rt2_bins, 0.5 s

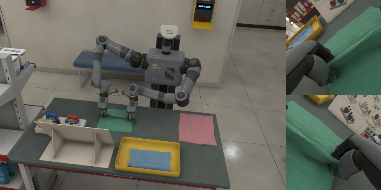R 400 -385 23, 1 0 -100, 100 6 1, 0, tips 17 40 121, 24 56 123, 6 57 124, -13 53 121. L 390 -199 16, 3 -1 -100, -100 -5 -3, 11, tips 18 -37 121, 25 -61 123, 6 -68 124, -14 -61 121. Base. Camera 1846 95 1200, -83 -12 -55, -17 98 4

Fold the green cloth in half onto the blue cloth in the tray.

0 134 129 129 128 128 128 171 128 111 131 129 142 129 128 140 129 127 142 128 128 128 128 128 128 128 240 128 128 128 128 129 128 128 130 128 128 129 128 128 128 128
